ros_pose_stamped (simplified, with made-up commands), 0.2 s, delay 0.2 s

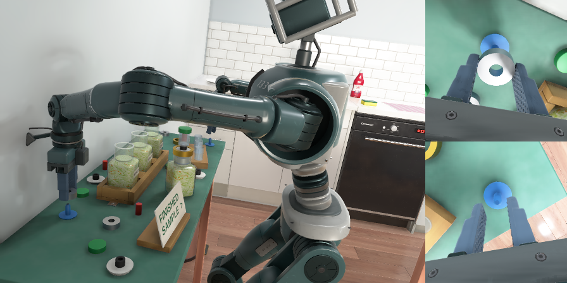R 295 -492 68, 13 -5 -99, -39 -92 -1, 26. L 553 216 68, 0 0 -100, 13 -99 0, 40. Base. Camera 145 936 485, 9 -95 -31, -98 -13 11
right_pose: {position: {x: 0.2948, y: -0.4924, z: 0.0678}, orientation: {x: 0.978, y: -0.200, z: 0.067, w: 0.011}}
right_gripper: {position: 0.0263}
left_pose: {position: {x: 0.5525, y: 0.2163, z: 0.0683}, orientation: {x: -0.998, y: -0.065, z: 0.002, w: 0.002}}
left_gripper: {position: 0.0403}
base: {forward: 0.0000, left: 0.0000, turn_left: 0.000}

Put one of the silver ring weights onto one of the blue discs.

right_pose: {position: {x: 0.2946, y: -0.4925, z: 0.0677}, orientation: {x: 0.978, y: -0.200, z: 0.067, w: 0.011}}
left_pose: {position: {x: 0.5528, y: 0.2181, z: 0.0545}, orientation: {x: -0.998, y: -0.065, z: 0.001, w: 0.000}}
left_gripper: {position: 0.0344}
base: {forward: -0.0002, left: -0.0002, turn_left: 0.000}
